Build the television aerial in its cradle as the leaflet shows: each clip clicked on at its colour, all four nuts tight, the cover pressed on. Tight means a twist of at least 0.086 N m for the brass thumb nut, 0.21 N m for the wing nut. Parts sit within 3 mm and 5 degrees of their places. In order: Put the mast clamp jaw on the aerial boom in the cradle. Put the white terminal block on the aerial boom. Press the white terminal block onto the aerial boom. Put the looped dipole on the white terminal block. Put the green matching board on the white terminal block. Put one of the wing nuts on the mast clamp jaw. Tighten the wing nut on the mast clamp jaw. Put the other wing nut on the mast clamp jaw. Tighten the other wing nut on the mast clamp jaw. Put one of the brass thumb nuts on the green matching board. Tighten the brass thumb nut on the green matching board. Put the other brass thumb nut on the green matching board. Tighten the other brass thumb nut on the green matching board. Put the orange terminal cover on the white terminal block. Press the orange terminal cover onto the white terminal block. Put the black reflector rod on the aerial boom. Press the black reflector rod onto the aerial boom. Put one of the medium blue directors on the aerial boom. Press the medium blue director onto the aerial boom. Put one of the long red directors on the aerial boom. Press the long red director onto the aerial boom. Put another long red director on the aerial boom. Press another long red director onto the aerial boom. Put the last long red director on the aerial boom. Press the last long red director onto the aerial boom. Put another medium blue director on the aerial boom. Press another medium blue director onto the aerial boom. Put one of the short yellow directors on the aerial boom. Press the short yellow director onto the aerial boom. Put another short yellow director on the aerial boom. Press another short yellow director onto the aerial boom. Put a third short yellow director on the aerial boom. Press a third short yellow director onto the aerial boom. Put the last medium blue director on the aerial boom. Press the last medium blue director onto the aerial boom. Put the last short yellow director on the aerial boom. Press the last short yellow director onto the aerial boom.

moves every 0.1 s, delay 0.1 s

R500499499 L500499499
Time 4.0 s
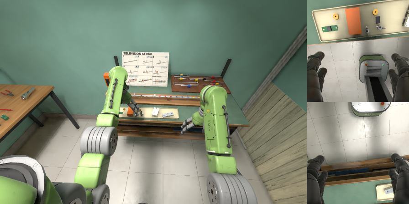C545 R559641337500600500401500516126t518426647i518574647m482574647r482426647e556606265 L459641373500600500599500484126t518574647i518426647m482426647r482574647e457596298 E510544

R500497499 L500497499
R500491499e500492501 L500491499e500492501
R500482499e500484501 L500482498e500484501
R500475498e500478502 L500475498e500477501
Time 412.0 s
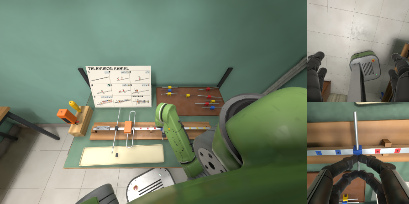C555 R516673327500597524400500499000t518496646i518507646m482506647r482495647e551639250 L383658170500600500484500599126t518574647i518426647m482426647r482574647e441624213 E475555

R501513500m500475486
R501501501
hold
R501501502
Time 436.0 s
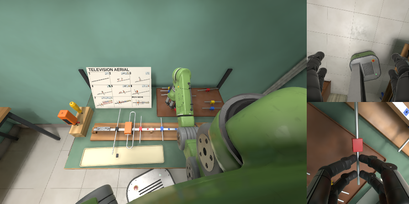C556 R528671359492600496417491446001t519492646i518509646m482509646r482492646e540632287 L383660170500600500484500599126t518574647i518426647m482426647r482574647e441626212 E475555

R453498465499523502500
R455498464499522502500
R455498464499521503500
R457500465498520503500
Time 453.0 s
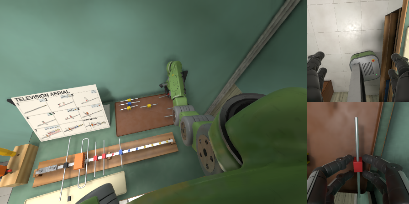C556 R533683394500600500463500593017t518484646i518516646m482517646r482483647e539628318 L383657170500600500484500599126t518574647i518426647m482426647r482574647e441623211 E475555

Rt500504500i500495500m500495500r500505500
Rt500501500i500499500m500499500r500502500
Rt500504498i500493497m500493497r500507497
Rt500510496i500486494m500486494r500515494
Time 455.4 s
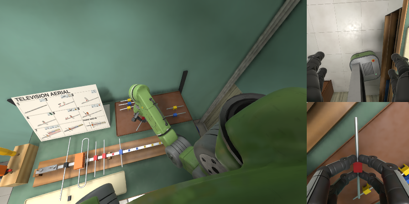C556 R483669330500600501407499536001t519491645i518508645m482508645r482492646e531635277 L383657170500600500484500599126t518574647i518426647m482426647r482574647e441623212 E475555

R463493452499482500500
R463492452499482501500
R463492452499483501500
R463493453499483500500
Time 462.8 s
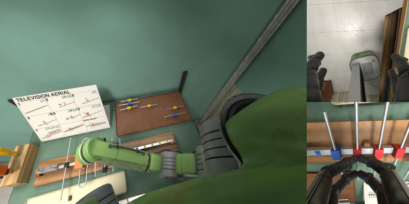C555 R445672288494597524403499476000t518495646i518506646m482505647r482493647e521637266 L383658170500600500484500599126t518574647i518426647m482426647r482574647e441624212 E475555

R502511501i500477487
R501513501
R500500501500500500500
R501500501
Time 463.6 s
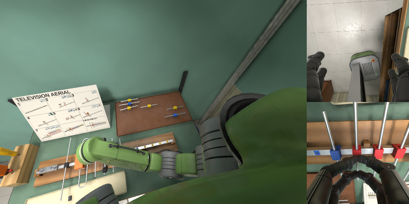C555 R446672288494597523403499476000t518495645i518505645m482504646r482494646e522638266 L383658170500600500484500599126t518574647i518426647m482426647r482574647e441624212 E475555

R505495508500500499500t500515492i500478488m500476486r500523487
R510490518500499499500t500508496i500486493m500485492r500515492
R516491534500498499500t500496499i500501498m500501498r500500498
R521496547500496499500t500488501i500511501m500512500r500490500
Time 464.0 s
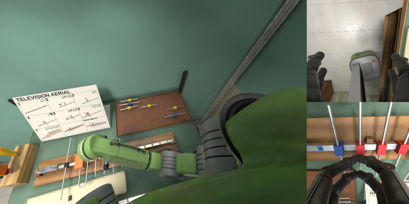C555 R448670292494597523403500476000t518495646i518506646m482504646r482494646e523637267 L383658170500600500484500599126t518574647i518426647m482426647r482574647e442624212 E475555

R524499555500496499500r500489501
R526501557500495499500m500510501r500491501
R529501557500493498500
R533501555500491497500
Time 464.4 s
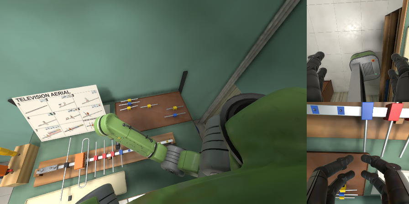C556 R458670316494598521405501468016t518484647i518516646m482516646r482484646e526637272 L383658170500600500484500599126t518574647i518426647m482426647r482574647e441624212 E475555

R539502550500487496500i500501500
R544502546500483496500
R550501540499479495500
R555501533498475494500
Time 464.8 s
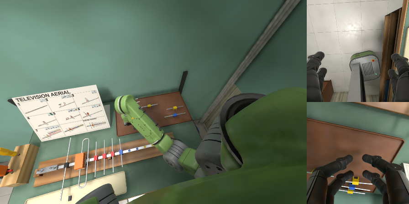C556 R474671337494598519414505449017t518483647i518517646m482517646r482483646e531636276 L383658170500600500484500599126t518574647i518426647m482426647r482574647e441624212 E475555

R559501525498471493500
R562502519498468493500
R563502512497465493500
R563501507496464494500
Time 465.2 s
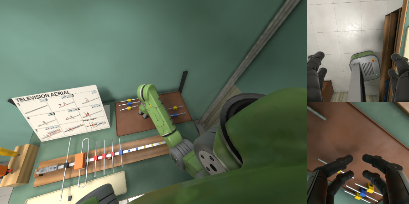C556 R499672347496599513444508418017t518483647i518517646m482517646r482483646e537634275 L383658170500600500484500599126t518574647i518426647m482426647r482574647e441624212 E475555

R564501505496463494500
R564502505496463495500
R562504504496465495500
R556507503496468496500
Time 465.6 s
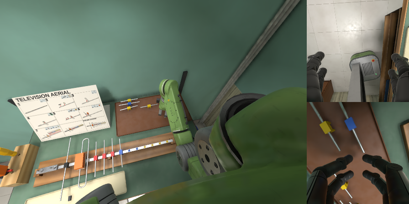C556 R522672350497600506488506401017t518483647i518517646m482517646r482483646e540630274 L383658170500600500484500599126t518574647i518426647m482426647r482574647e441624212 E475555

R540512502497477497500
R522514501498487498500
R509510500499494499500
R503504500500498499500
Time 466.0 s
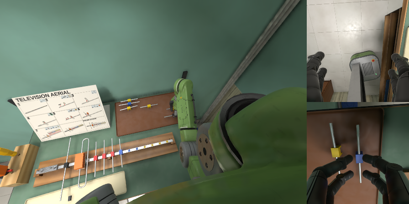C556 R540677351499600500523500403017t518483647i518517646m482517646r482483646e542628275 L383658170500600500484500599126t518574647i518426647m482426647r482574647e441624212 E475555

hold
R500499500
hold
hold
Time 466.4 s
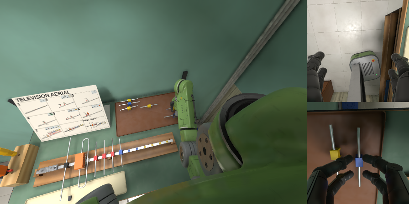C556 R540677351500600500524501403017t518483647i518517646m482517646r482483646e542628275 L383658170500600500484500599126t518574647i518426647m482426647r482574647e441624212 E475555

R500506498e500500497
R500513497e500501496
R500516497
R500514498
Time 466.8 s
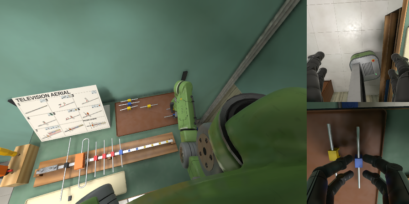C556 R540681350500600500524500403017t518483647i518517646m482517646r482483646e542629274 L383658170500600500484500599126t518574647i518426647m482426647r482574647e441624212 E475555

R500508499
hold
hold
hold
Rt500505500i500495500m500495500r500504500
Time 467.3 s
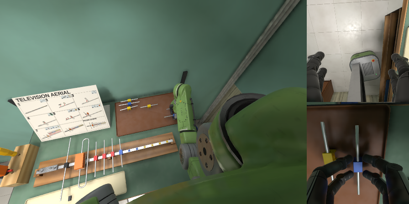C556 R540684350500600500524501403017t518483647i518517646m482517646r482483646e542630273 L383658170500600500484500599126t518574647i518426647m482426647r482574647e441624212 E475555

hold
Rt500505500i500495500r500504500
Rt500504500i500496500m500495500r500505500
Rt500502499i500497499m500497499r500503499
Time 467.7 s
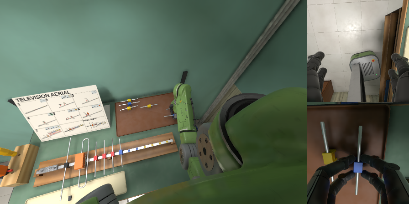C556 R540684350500600501524501403008t518488647i518512647m482513647r482487646e542630273 L383658170500600500484500599126t518574647i518426647m482426647r482574647e441624212 E475555

Rt500506497i500491496m500491496r500508496
R501500500t500510495i500485493m500486493r500513494
Rt500510495i500486493m500486493r500513494
Rt500510496i500487494m500488495r500512495
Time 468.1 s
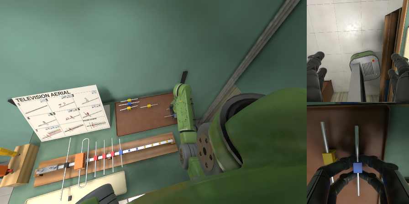C556 R540684350500600500524501403001t518491645i518508645m482509645r482491645e542630273 L383658170500600500484500599126t518574647i518426647m482426647r482574647e441624212 E475555

Rt500509496r500512495
hold
Rm500488495
hold
R500495499
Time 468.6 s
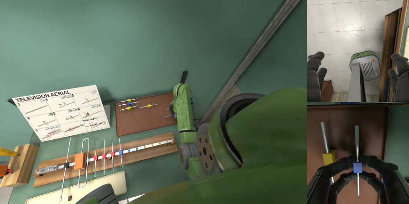C556 R540684350500600500524501403001t519491645i518508645m482508645r482491645e542630273 L383658170500600500484500599126t518574647i518426647m482426647r482574647e441624212 E475555

R498486499500499500500
R489477496500494500500
R476473491500488500500
R463477487500482500500
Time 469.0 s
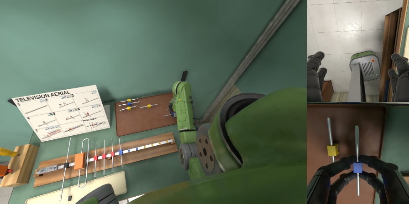C556 R534676348500600501532501405001t519491645i518508645m482508645r482491645e542627272 L383658170500600500484500599126t518574647i518426647m482426647r482574647e441624212 E475555

R452486483500476500500
R447493480499473500500
R447497477499472500500
R449498474499472501500
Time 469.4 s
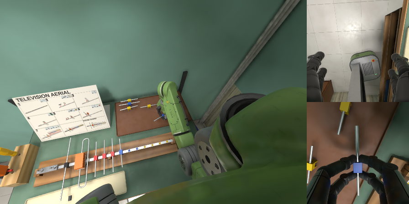C556 R514672340501600501564500423001t519491645i518508645m482508645r482491645e541625269 L383658170500600500484500599126t518574647i518426647m482426647r482574647e441624212 E475555

R450498471500471501500
R453498467500472501500
R455499463499472501500
R458498460499472501500
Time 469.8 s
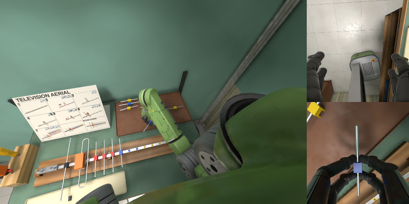C556 R493671326501600501590500456001t519491645i518508645m482508645r482491645e540624267 L383658170500600500484500599126t518574647i518426647m482426647r482574647e441624212 E475555

R463498456499473501500
R467498453499473501500
R469499451499474501500
R472499452499475501500
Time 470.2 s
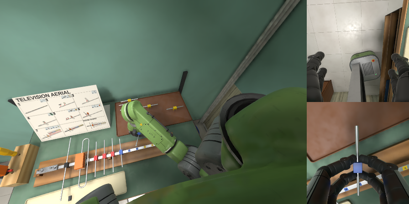C556 R479670307501600501600499493001t519491645i518508645m482508645r482491645e541623265 L383658170500600500484500599126t518574647i518426647m482426647r482574647e441624212 E475555

R474500454499477501500
R479502462499481501500
R485504474499487501500
R492505486499492501500
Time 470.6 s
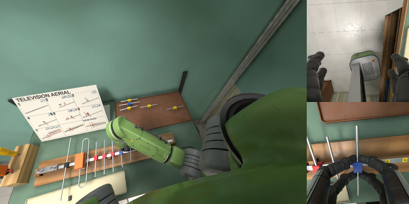C555 R470671291500600501598499521001t519491645i518508645m482508645r482491645e541624264 L383658170500600500484500599126t518574647i518426647m482426647r482574647e441624212 E475555

hold
hold
hold
R501501499
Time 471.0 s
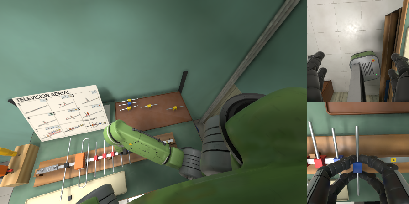C556 R469672289500600500597500524001t519491645i518508645m482508645r482491645e541624264 L383658170500600500484500599126t518574647i518426647m482426647r482574647e441624212 E475555

R500503499
R500504499
R500504499
R501504500
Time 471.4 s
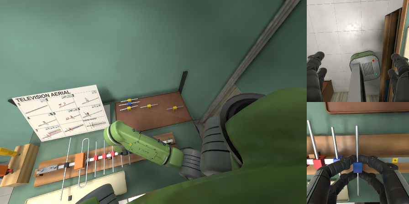C555 R469673289500600500597500524001t519491645i518508645m482508645r482491645e541625264 L383658170500600500484500599126t518574647i518426647m482426647r482574647e441624212 E475555

R501503500
R501503500
R501502500
R501503500
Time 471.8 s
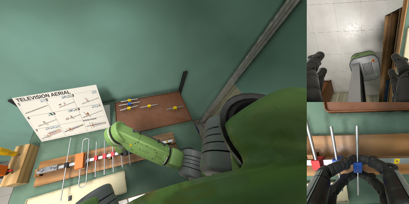C555 R469675289500600500597500524001t519491645i518508645m482508645r482491645e541625264 L383658170500600500484500599126t518574647i518426647m482426647r482574647e441624212 E475555

R501504500
R501505500
R501505500
R501504500
